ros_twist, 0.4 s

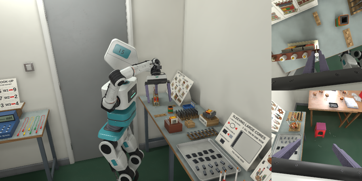R 429 -257 466, 27 -58 -77, -91 -42 0, 128. L 196 554 164, 0 0 -100, 34 -94 0, 15. Base. Camera 728 -1478 1060, -33 86 -38, 94 33 -5

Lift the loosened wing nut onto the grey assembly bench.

right_twist: {linear: {x: 0.000, y: 0.000, z: 0.000}, angular: {x: 0.00, y: 0.00, z: 0.00}}
right_gripper: {position: 0.128}
left_twist: {linear: {x: 0.004, y: -0.047, z: 0.113}, angular: {x: 0.00, y: 0.00, z: 0.00}}
left_gripper: {position: 0.000}
cmd_vel: {linear: {x: 0.000, y: 0.000}, angular: {z: 0.000}}
